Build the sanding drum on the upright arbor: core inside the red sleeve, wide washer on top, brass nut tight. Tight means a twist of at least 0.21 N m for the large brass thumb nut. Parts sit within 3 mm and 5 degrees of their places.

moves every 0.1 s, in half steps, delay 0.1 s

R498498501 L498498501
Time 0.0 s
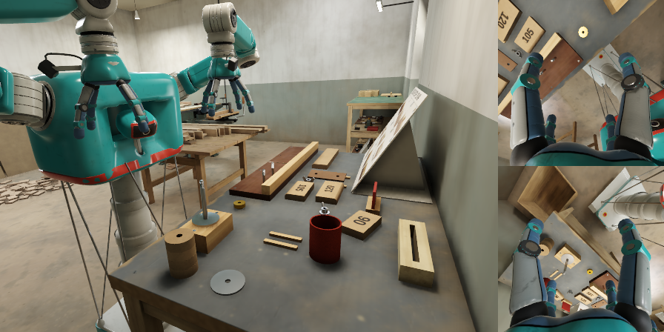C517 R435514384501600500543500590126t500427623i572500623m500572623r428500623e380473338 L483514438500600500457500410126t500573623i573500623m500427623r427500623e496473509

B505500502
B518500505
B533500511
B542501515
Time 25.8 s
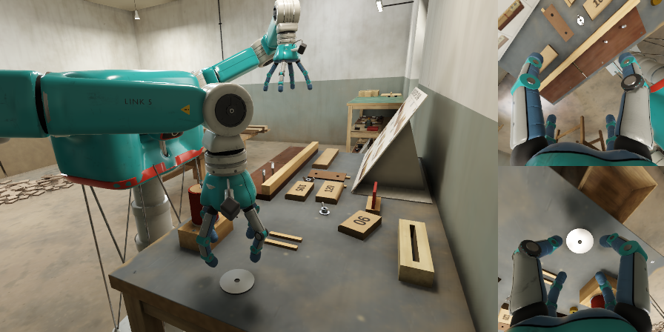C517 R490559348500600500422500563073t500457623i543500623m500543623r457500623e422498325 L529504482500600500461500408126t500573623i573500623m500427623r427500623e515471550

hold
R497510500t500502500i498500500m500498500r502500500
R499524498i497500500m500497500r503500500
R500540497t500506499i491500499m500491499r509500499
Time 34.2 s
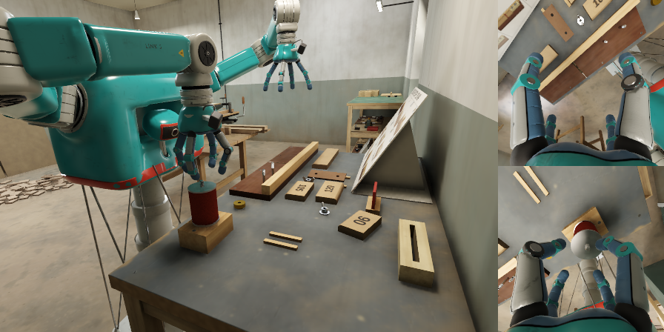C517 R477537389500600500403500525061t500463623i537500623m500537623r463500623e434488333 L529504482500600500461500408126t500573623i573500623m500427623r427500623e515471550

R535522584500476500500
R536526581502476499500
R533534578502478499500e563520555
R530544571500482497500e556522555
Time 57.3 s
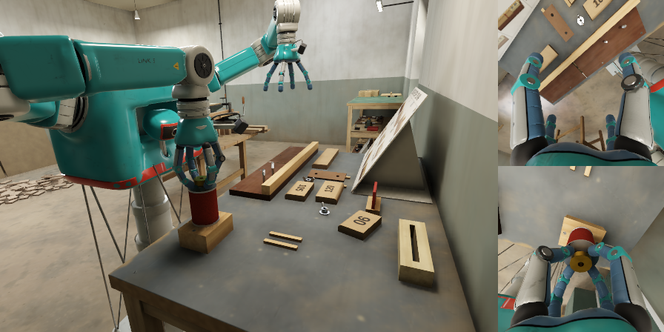C517 R474543382500600500419500441029t500479623i522500623m500522623r478500623e426492327 L530504482500600500461500408126t500573623i573500623m500427623r427500623e515470550

R498496501498536501500t500503499i496500499m500497499r503500499
R497498500498566501500t500507496i489500495m500489495r511500495
R498498501500592500500t500512494i482500491m500482491r517500491
R498496501499604498500t500513493i481500490m500480490r519500490
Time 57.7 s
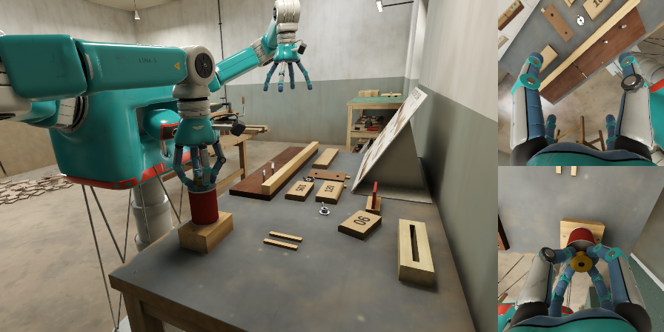C517 R474543382500600500403500475026t500481623i520500623m500520623r480500623e426492327 L530504482500600500461500408126t500573623i573500623m500427623r427500623e515470550

R498496501498608501500m500482491r518500491e497486500
R498496501500610500500
R498496501500610500500
R498496501500608500500
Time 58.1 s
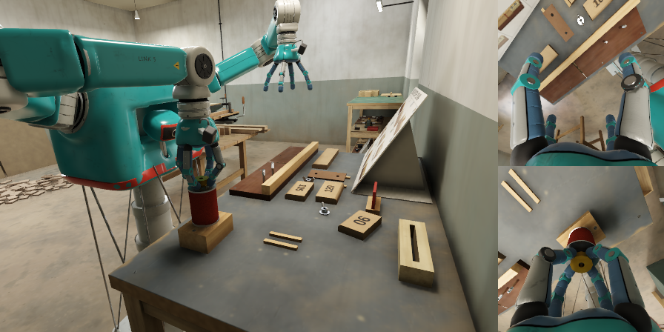C517 R474544382500600500415500553025t500482622i519500623m500520622r481500622e425490328 L530504482500600500461500408126t500573623i573500623m500427623r427500623e515471550

R498496501498608501500
R498496501498608501500
R498496501500608500500e500488503
R498496501500608500500
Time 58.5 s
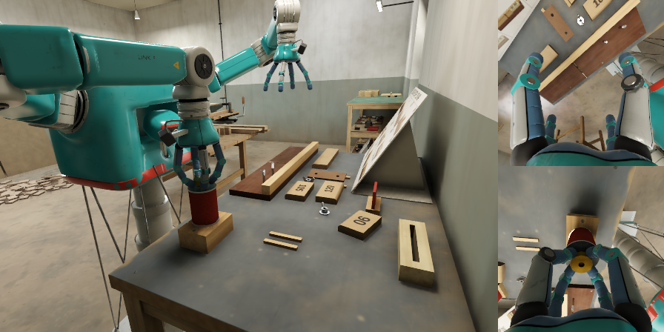C517 R474544382500600500480500598025t500482622i519500623m500520622r481500622e425488328 L530504482500600500461500408126t500573623i573500623m500427623r427500623e515470550

R498496501498610501500
R498496501498610501500
R498496501500608500500
R498496501500608500500e497484502
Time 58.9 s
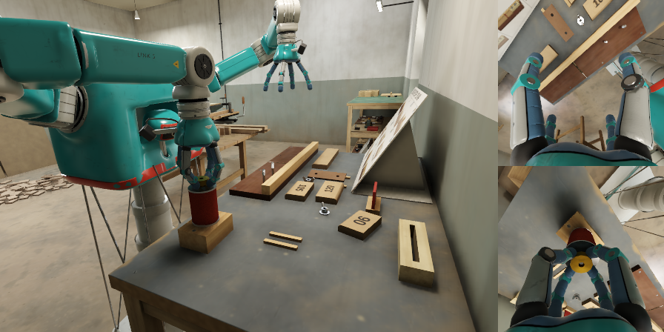C517 R474544382500600500558500582025t500482622i519500623m500520622r481500622e425487328 L530504482500600500461500408126t500573623i573500623m500427623r427500623e515470550

R498496501500608500500
R500496503498608501500
R498496501498608501500
R498496501500610500500
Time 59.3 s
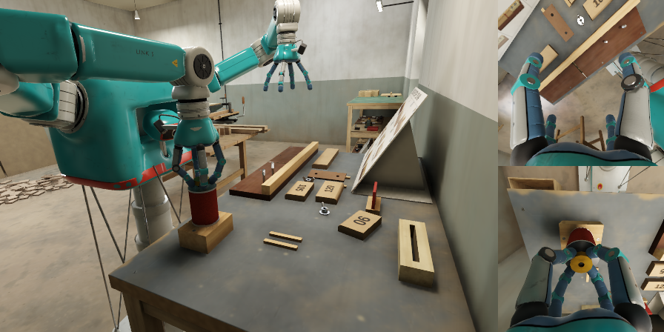C517 R474544382500600500597500524025t500482622i519500623m500520622r481500622e425484328 L530504482500600500461500408126t500573623i573500623m500427623r427500623e515470550

R500496500500610500500
R500496500500608500500
R498496501498608501500e500486503
R498496501498608501500
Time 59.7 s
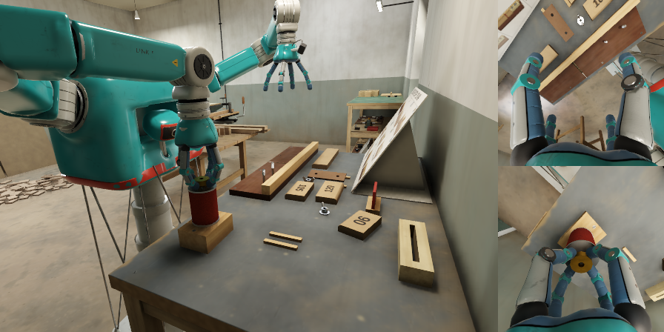C517 R474544382500600500578500437025t500482622i519500623m500520622r481500622e425482329 L529504482500600500461500408126t500573623i573500623m500427623r427500623e515470550

R500496500500608500500
R500496500500608500500
R498496501498608501500
R498496501498610501500e497482502
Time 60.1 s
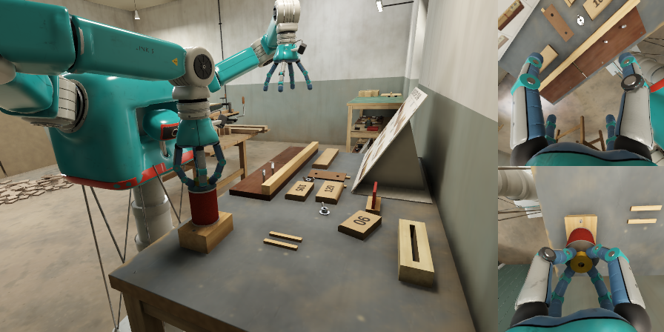C517 R474544382500600500508500400025t500482622i519500623m500520622r481500622e425481329 L529504482500600500461500408126t500573623i573500623m500427623r427500623e515470550

R498496501499602498500
R497496500499562498500
R497496500500522500500
hold
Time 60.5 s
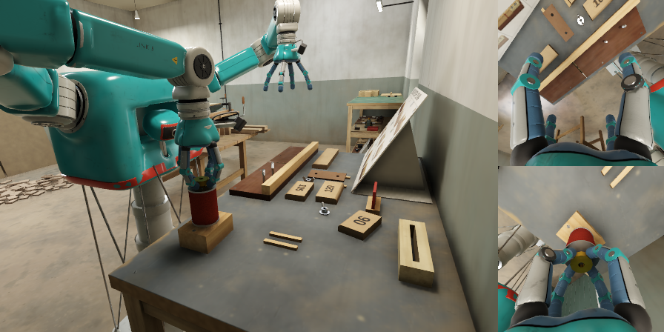C517 R474544382500600500452500412025t500482622i519500623m500520622r481500622e424479330 L530504482500600500461500408126t500573623i573500623m500427623r427500623e515470550

hold
R498496501500498500500t500509496i486501493m500486494r513501494
R498496501500494500500t500503499i495500498m500495498r505500498
R498496501500482500500t500499500i501500500m500501500r499500500
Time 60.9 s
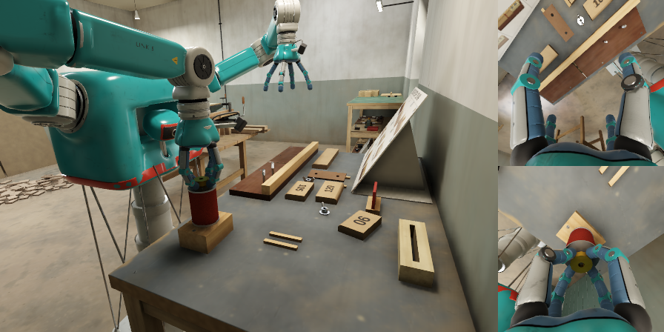C517 R474544382500600500452500412025t500482623i519500623m500520622r481500622e425479330 L530504482500600500461500408126t500573623i573500623m500427623r427500623e515470550

R497496500500464500500t500498500i502500500m500502500r498500500
R497496500500434500500t500497500i503500500m500503500r497500500
R498496501502408499500
R498498501502394499500
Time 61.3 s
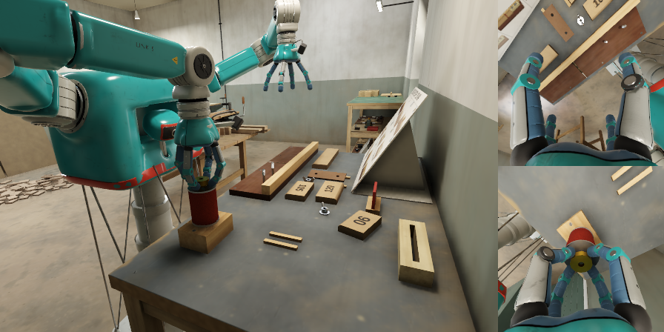C517 R474543382500600500488500401031t500478623i522500623m500523623r478500623e425480329 L530504482500600500461500408126t500573623i573500623m500427623r427500623e515470550

R500498500500392500500
R498498501500392500500t500499500i501500500e502504499
R498498501500392500500t500498500r499500500
R497496500502392499500i501500500
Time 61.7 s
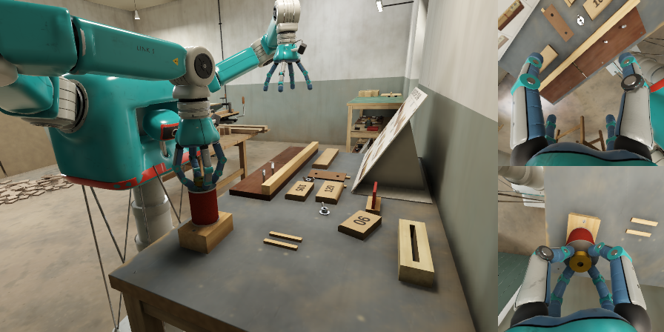C517 R474544382500600500564500423033t500477623i523500623m500524623r477500623e425482329 L530504482500600500461500408126t500573623i573500623m500427623r427500623e515470550

R497498500502392499500
R498498501500392500500m500501500r499500500
R498498501500392500500e503504500
R500496500500392500500
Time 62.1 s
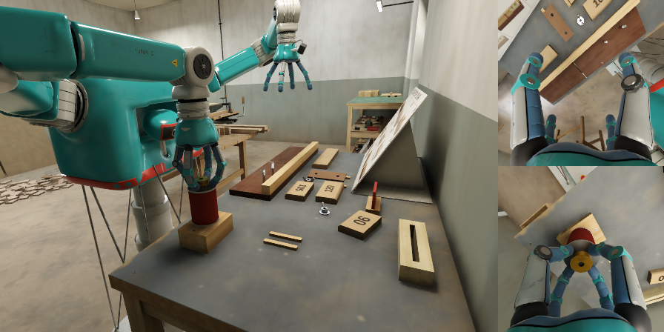C517 R474544382500600500600500493035t500476623i524500623m500524623r476500623e425484329 L530504482500600500461500408126t500573623i573500623m500427623r427500623e515470550

R500496500502392499500
R498498501502392499500
R498498501499392498500
R498498501499390498500e503506500
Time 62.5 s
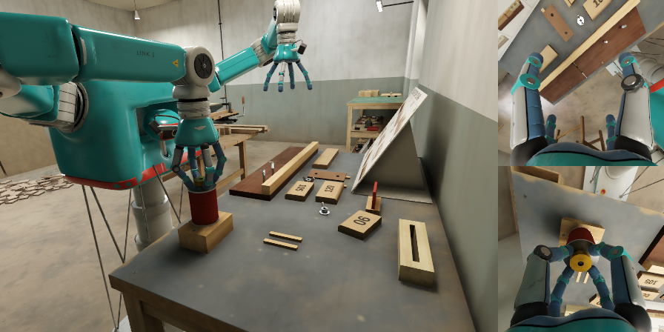C517 R474543382500600500573500568035t500476623i524500623m500524623r476500623e425486328 L530504482500600500461500408126t500573623i573500623m500427623r427500623e515470550

R497498500500392500500
R497496500500392500500
R498498501500392500500
R498498501500392500500e499502498
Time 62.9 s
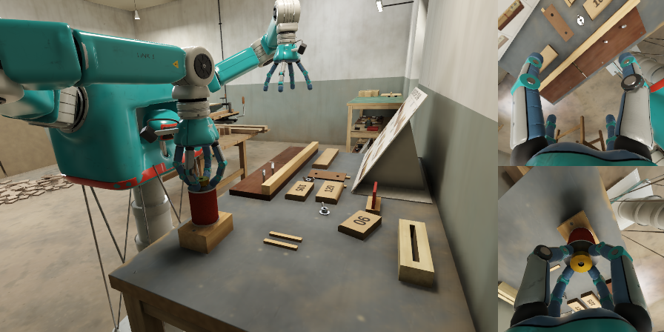C517 R474543382500600500500500600035t500476623i524500623m500524623r476500623e426488328 L530504482500600500461500408126t500573623i573500623m500427623r427500623e515470550

R498498501500392500500
R498496501502392499500
R500496500502392499500
R499498498500392500500
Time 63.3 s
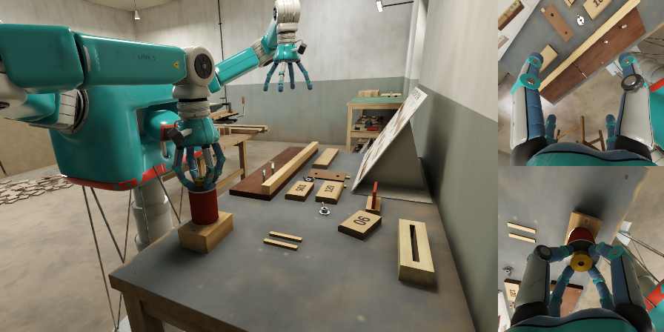C517 R474543382500600500428500569035t500476623i524500623m500524623r476500623e425490328 L530504482500600500461500408126t500573623i573500623m500427623r427500623e515471550

R498498501500392500500e502506499
R498498501500392500500
R498498501502390499500
R498498501502390499500
